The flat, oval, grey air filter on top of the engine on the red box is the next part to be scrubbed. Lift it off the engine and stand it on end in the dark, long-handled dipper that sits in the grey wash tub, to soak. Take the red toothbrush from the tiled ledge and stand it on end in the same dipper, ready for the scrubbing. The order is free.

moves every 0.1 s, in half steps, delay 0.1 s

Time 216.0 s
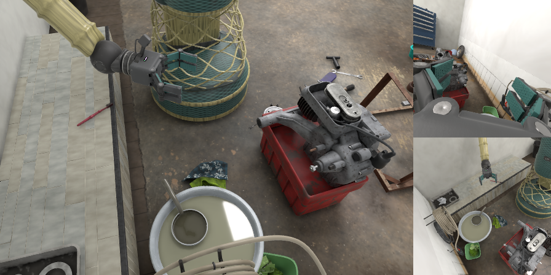C554 R491625388595506471471498404112e364532439

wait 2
R500506504504500501500
R499518508507498503500e499508497
R499530515511498506500e494512498
R496542522516496508500e492516499
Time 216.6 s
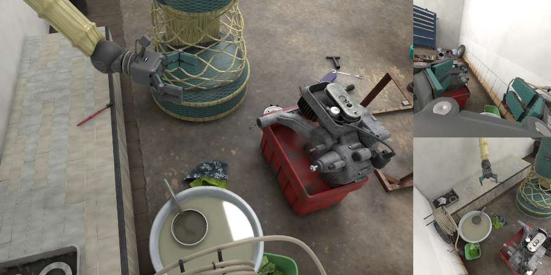C554 R491626389596508472471501404112e364532439

R496552528522496510500e493518497
R494564534525496514500e491522497
R489574541528496517500e488526498
R484582548532498518500e488528498
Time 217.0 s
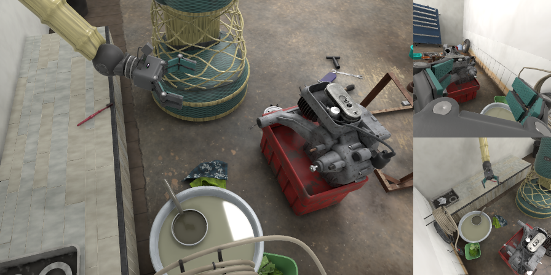C554 R490640395595521477474515405112e361539438

R480590554537500522500e488530498
R474596559538500525500e485534501
R468602563539502527500e485534499
R462606567540504530500e485538499
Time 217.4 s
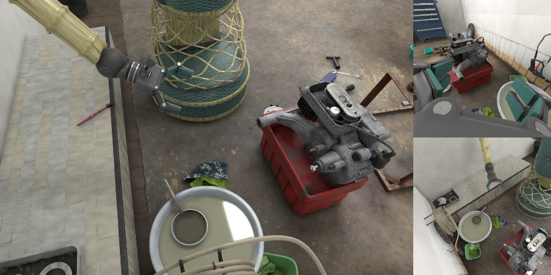C554 R485660407590541485469535412112e357547438

R454606571541508534500e485536501
R447608574540512536500e484540503
R440606574537514537500e483542504
R434602574537518539500e483542506
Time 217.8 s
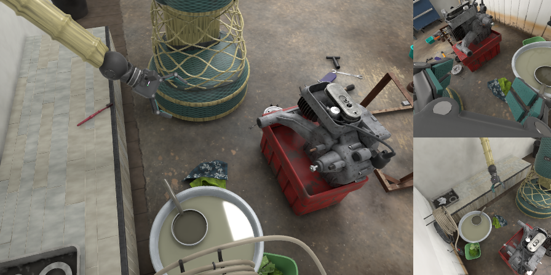C554 R476680420578562494455549425112e354554439

R426598573533522542500e482542508
R421592573529526543500e484542509
R416586565523530543500e482544513
R414578560518534543500e485542511
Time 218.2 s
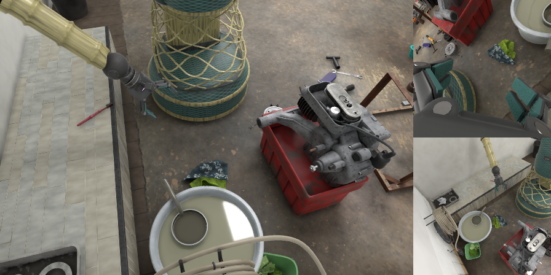C554 R460702436557582500430548447112e349564442

R413570557514536544500e482542515
R413560551507538543500e481542516
R410550546502540541500e480540520
R413540540497540537500e478540526
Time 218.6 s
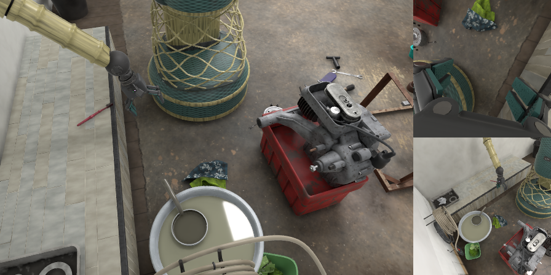C554 R441718448529596498407527474112e344574446

R415530534491542535500e481534523
R419522529486542533500
R422514526481542529500e481536529
R425506523478542526500e486526520
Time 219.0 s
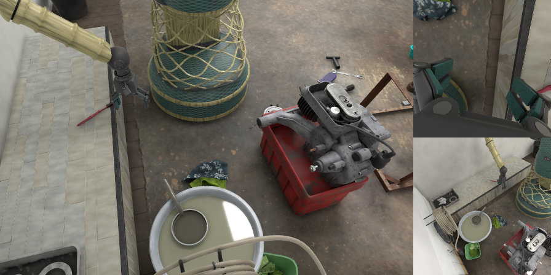C554 R423725456501599488400502504112e338582452

R432498517476540523500e486522520
R439492516475538521500e483522523
R443486515472536517500e488522521
R449482511471532515500e487520523
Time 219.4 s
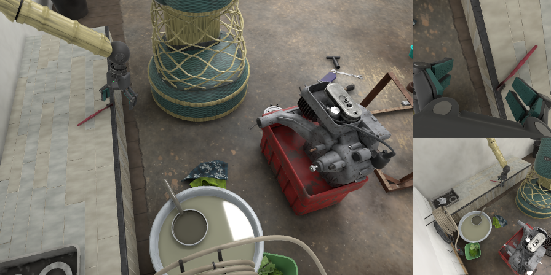C554 R406725461477594474408488538112e333588460

R454480508472528513500e489516519
R460480511472526511500e490516515
R464478510474524507500e494514515
R469478508476522506500
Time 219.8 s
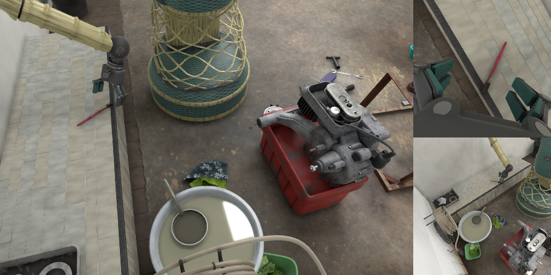C554 R396721463463585462419491558112e330591465

R474480507481518506500
R480484508483514504500
R485486505486510503500
R490490503490508503500
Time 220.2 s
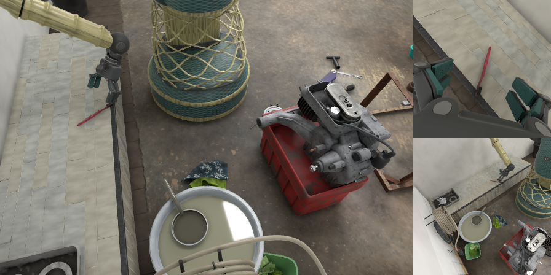C554 R391717464456579456427497568112e329593468

R493494502493506502500
R497496501
hold
hold
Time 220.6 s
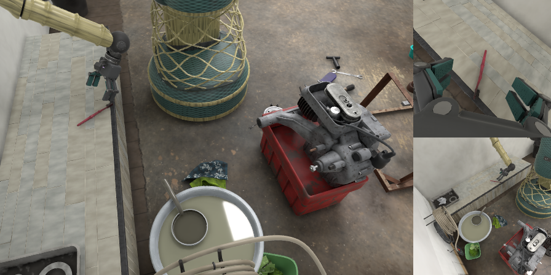C554 R389716465453576454430500571112e328593469

R498514499499500504460
R494532498496500505460
R493550495496498505460
R493556497495500507460
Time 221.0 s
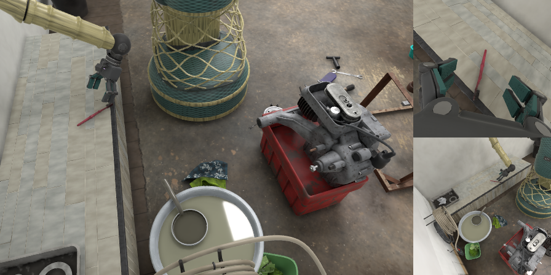C554 R389719465452574453430500571091e332596463

R494554498496500505460e536550462
R496546499497500503500e514542492
R498534499e504532506
R500524500e502522507
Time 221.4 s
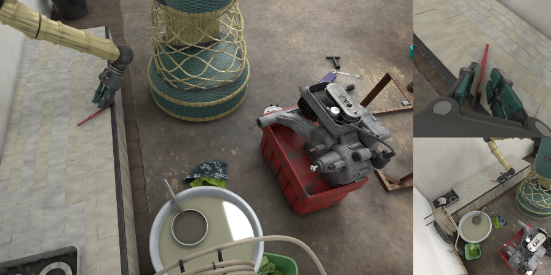C554 R387731464449571450430500571030e339606456

R500512500e500510504
Re496500505
R500498500
hold
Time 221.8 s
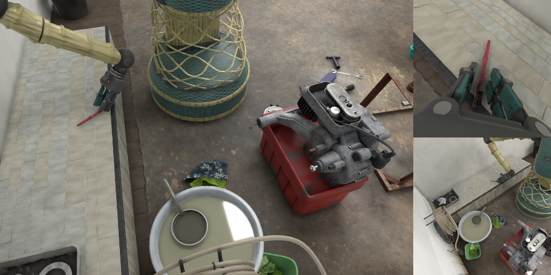C554 R387734464449571450430500571030e339609456

R500500500500500500470
hold
hold
hold
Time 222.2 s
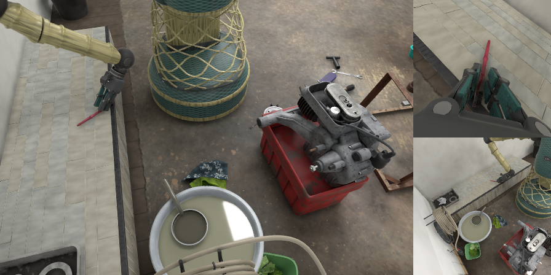C554 R387734464449571450430500571006e339609457

R500496500
R502480501e479490526
R503460499e462478550
R507440492503496503500e460464549
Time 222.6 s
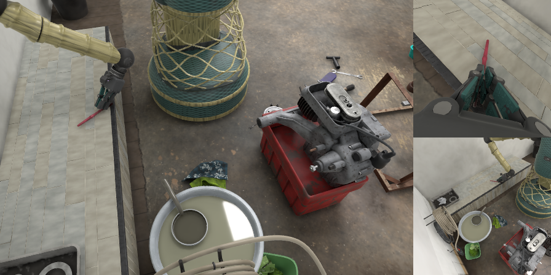C554 R387731464449571451430500571005e335607462

R515430478508490507500e468458539
R527442461513484511500e488468510
R538462450519478513500e511480476
R543478443522474517500
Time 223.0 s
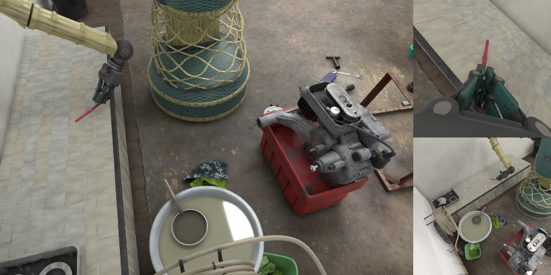C554 R391720460450571451426492566005e331600467

R543486441523474517500e541484430
R543488441522474517500e547482426
R544488440522474517500
R543490441522474515500
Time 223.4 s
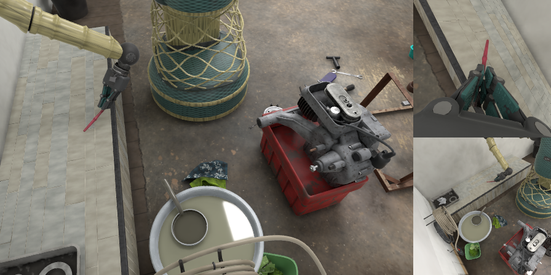C554 R400716447450573454416473548005e338597454

R543490441522474515500
R543488443522472515500
R543488441522472515500
R543488441522472515500
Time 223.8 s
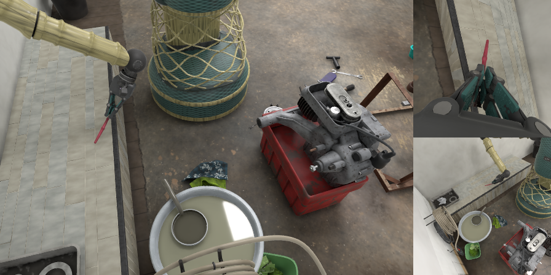C554 R409714435451575456413457525005e348592441

R543490441522472515500
R543488443520474514500
R545488442521474512500
R545488442523472513500
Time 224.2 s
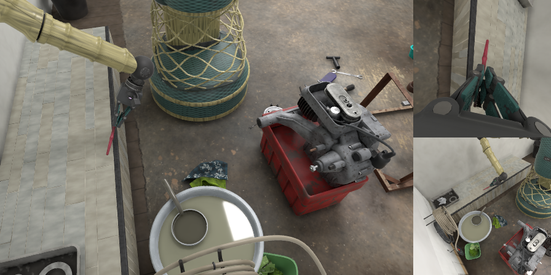C554 R419711421451577458417445496005e363584427

R543488441523472513500
R543488441521472512500
R543488441521470512500
R543488441521470512500
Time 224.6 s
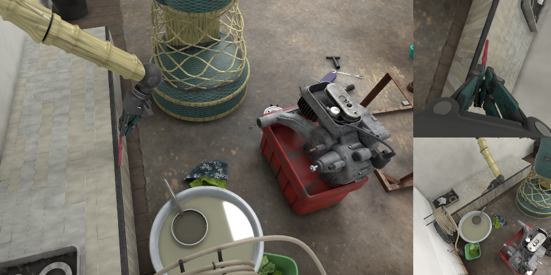C554 R428709410452578461425440473005e372578421

R543488443521472512500
R543490443521472512500
R543490441521470512500e554474475
R543490441519470511500e551478478
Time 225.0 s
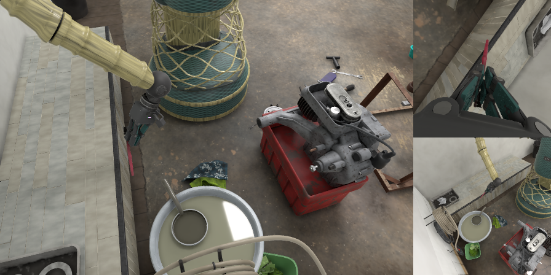C554 R437707397453580463439440448005e385571414

R543492441520470510500
R543494441520470510500
R543494443522470510500
R543498443522470510500
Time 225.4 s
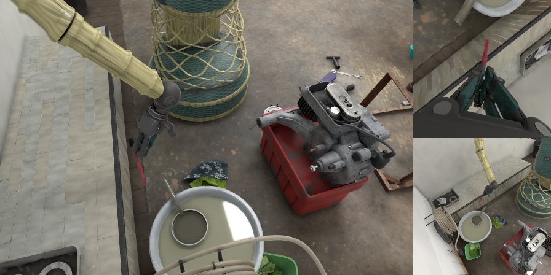C554 R446705385454582465458445428005e396566409

R543500443520470510500
R543502443520470510500
R543504443520470510500
R543506443520468510500e550506487
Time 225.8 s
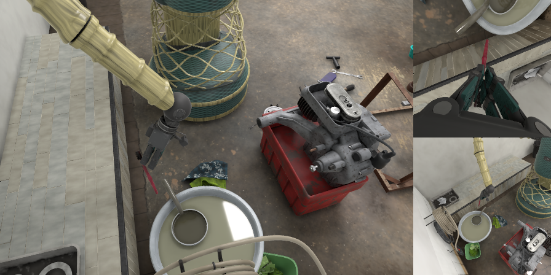C554 R457705371455583468483457411005e412563405

R543508443518468509500e547510488
R543510443518468509500e545512489
R543510443518468509500
R544512444519468507500
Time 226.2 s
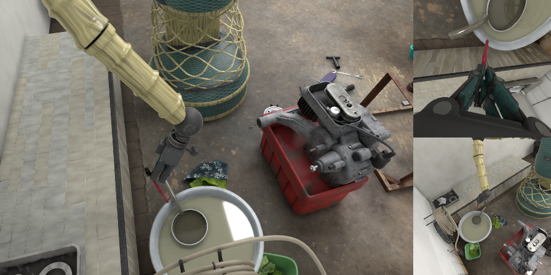C554 R466708358456585470508470405005e422566402

R544516444519468507500
R543516443518468509500
R543516443518468509500
R541518443519468507500
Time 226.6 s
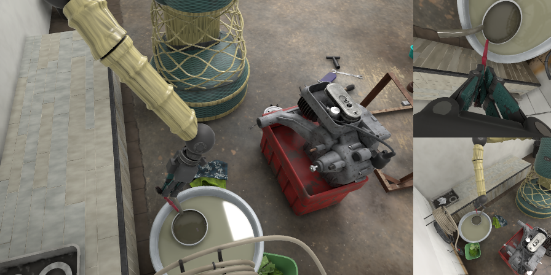C554 R474711348457586472528483406005e430570401

R540518444517468506500
R534514455513474505500
R525508467509480503500
R513504483506488502500
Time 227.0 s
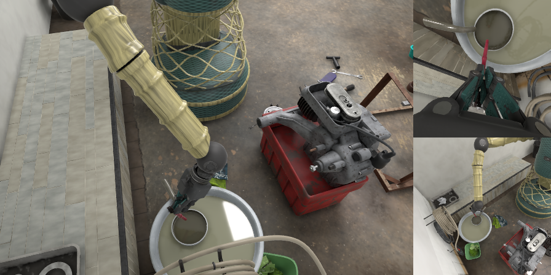C554 R483714335459587474550498414005e440578399

R505500493
hold
hold
R497520503
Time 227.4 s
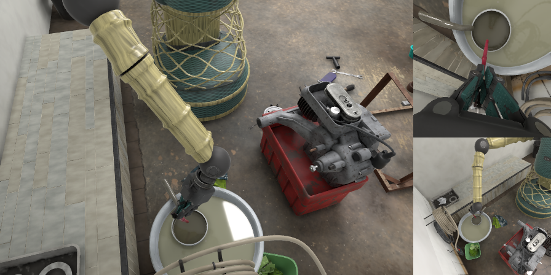C554 R484715334459588474553500415005e441579399

R497542503499500502500
R494568504499500504500
R495584507497500503500
R497596509497500503500
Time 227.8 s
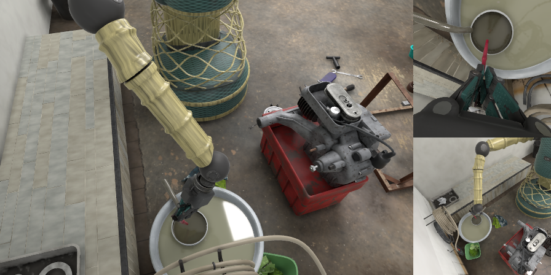C554 R483725334458587474553501415005e445589400

R501598509
R507594509
R509588510
R507574509
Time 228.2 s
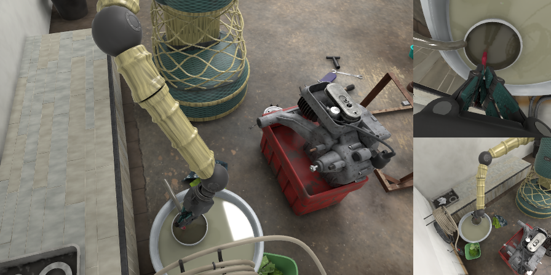C554 R484746336456586474553501415005e451607402

R508556507
R505540504
R505530504500500500520
R503518503
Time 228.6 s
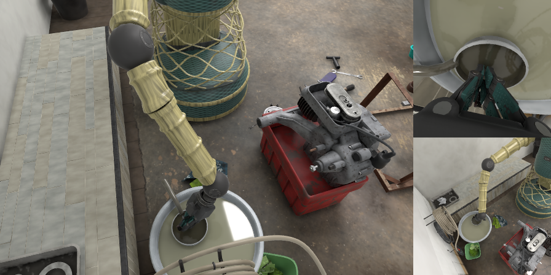C554 R485757337457586473553500415005e454614404

R502504501
hold
hold
hold
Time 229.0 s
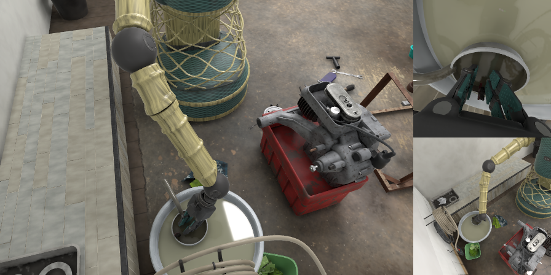C554 R485759337457586473553500415026e455617405

hold
hold
R507482505
R514462509
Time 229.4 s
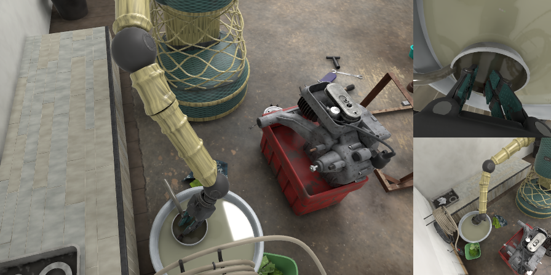C554 R485759337457586473553500415026e455616405

R517446511
R521442512
R528436517496502500500
R536432524492506499500
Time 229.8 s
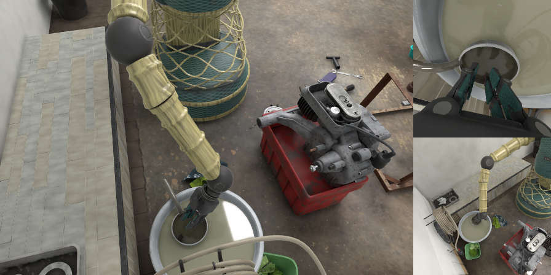C554 R489749340457586473553500415026e454607402

R549430535485512494500
R558430545479518492513
R565428550476522491500
R565428550474524488525
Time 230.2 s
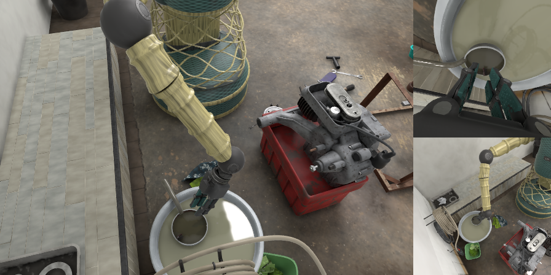C554 R499735347458584467546489412027e457592400

R565430550473522486500
R565430550473520486514
R563432549474522484500
R563432549475522482514e519456505
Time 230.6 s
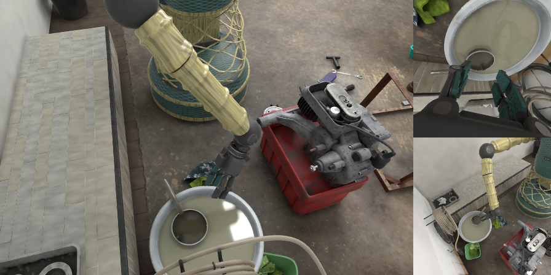C554 R512719358460581457529467410063e462579401

R565432550475520482500e521462506
R563432549475518480515
R563432549476518478500
R561434548478518479500
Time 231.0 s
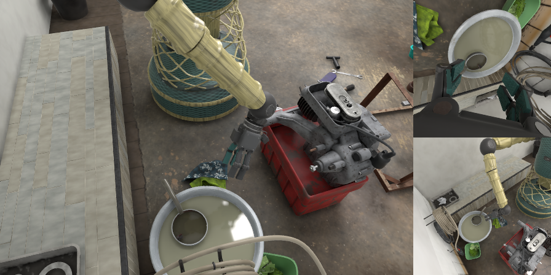C554 R528702370465577446507445417090e468568402

R562434546479516477500
R562436546477516475500
R562434546477516475500
R561436548480516473500
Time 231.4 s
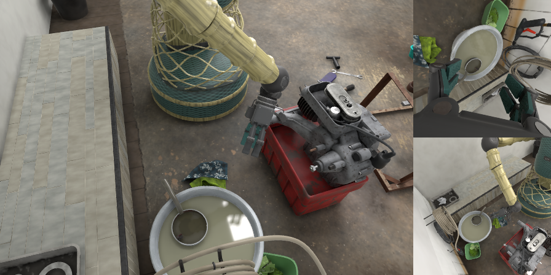C554 R539690379471574439489434426090e472562404

R560436546483514472500
R560438546483514470500
R561440548483514470500
R561444548483512470500
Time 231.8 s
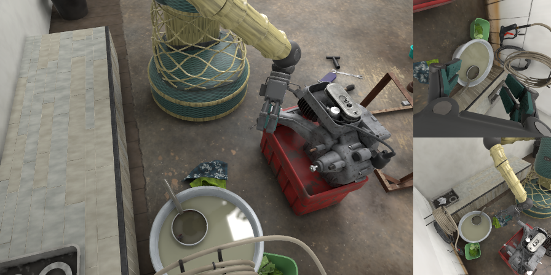C554 R552676390479570432466429438090e477557406

R562450546486512469500
R563456549487512467500
R565462550487512467500
R564466552488510468500
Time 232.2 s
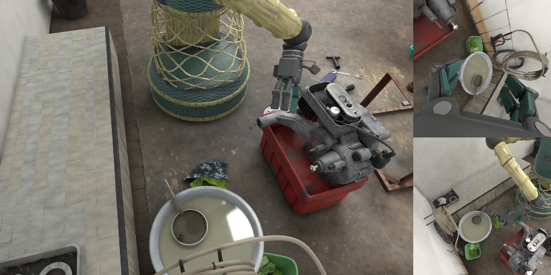C554 R565665401488566426445434450090e483555408

R566472552491510467500
R568476551492510465500
R568482553492508465500
R568488553492508465500
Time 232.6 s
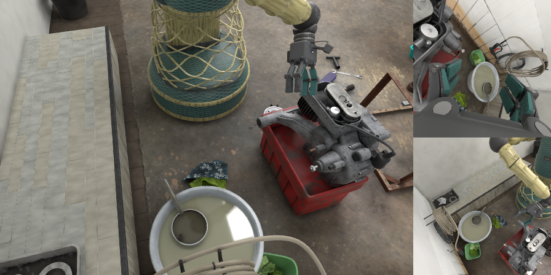C554 R580658412498562422426447459090e491557411

R569492556494508464500
R571496556496506464500
R571500556499506463500
R571502554499506463500
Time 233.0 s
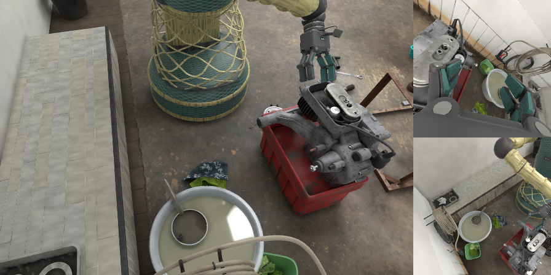C554 R596656425511558419411470467090e503567415

R568504553498506465500
R562506551499504468500
R549504540501502475500
R534502528503502482500
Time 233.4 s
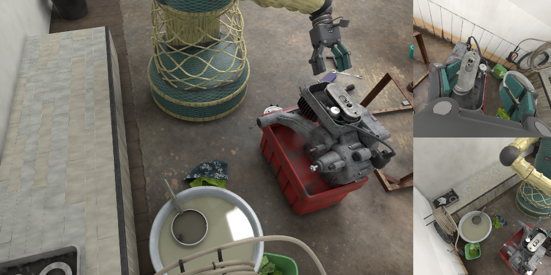C554 R609657435520554418405491471090e510574418

R519500513502500490500
hold
hold
hold
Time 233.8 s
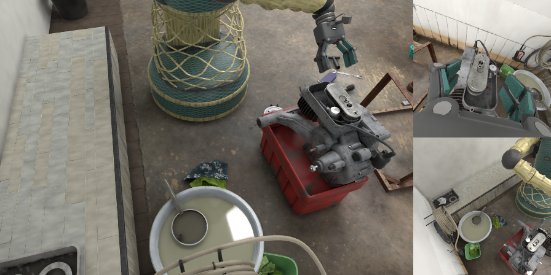C554 R614658439524553419404500471090e513577420

R502516494493500497488
R505532487485500494500
R507546481479498494500
R508552478475498493500
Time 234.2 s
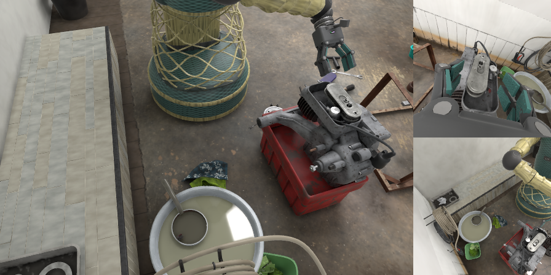C554 R615662437525547415404500471078e516580422

R508552479481500495500
R506546483488500498500e508548507
R502534488494500498500e493550497
R502528490e491544497
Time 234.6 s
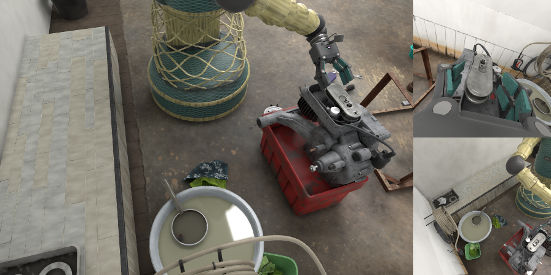C554 R616673432527535410404499471078e519590424

R501514496e494522498
Re498506499
hold
hold
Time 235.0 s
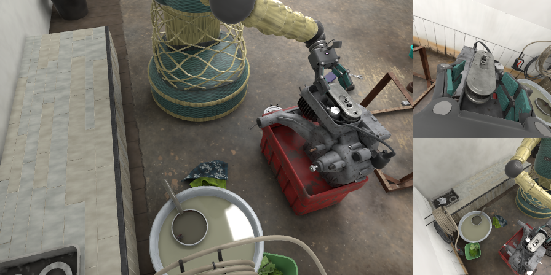C554 R616675432527534410404500471078e518593423

R500500500500500500460
R500500500498500499460
R500500500500500500460
R500500500500500500460
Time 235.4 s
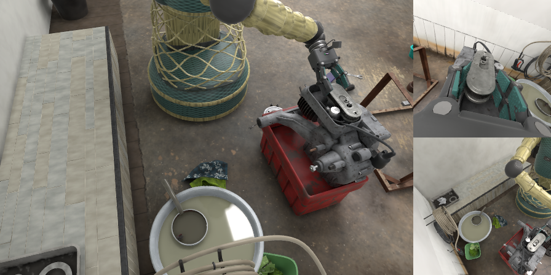C554 R616675432527534410404500471056e518593424

R500500500500500500490
R500500500500500500490
R500490500500500500490
R500472500
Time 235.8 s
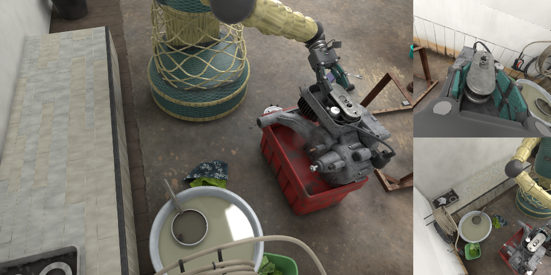C554 R616675432527534410404500471056e518593423

R500454500
R500442500
R499436497
R492434493499500504500
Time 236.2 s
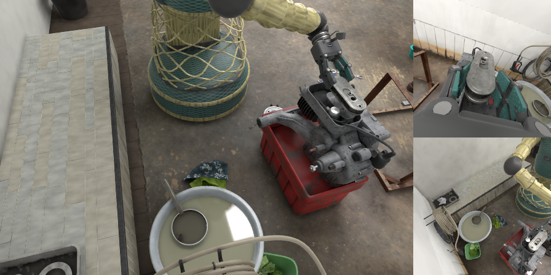C554 R616663431527534410404500471056e516585421

R474442484500498511500
R450454468499496521500
R427472456500494528500e443434470
R416490450501494532500
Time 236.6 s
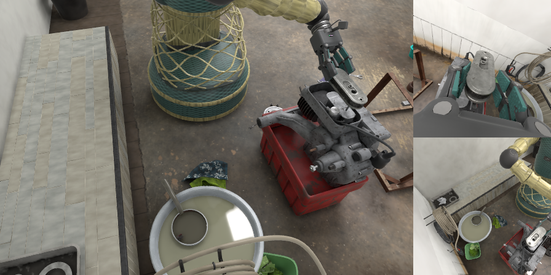C554 R606654426525538411406487468056e506573416

R411500446501494537500
R410504443501492537500
R410508445504492536500
R411512447504492536500
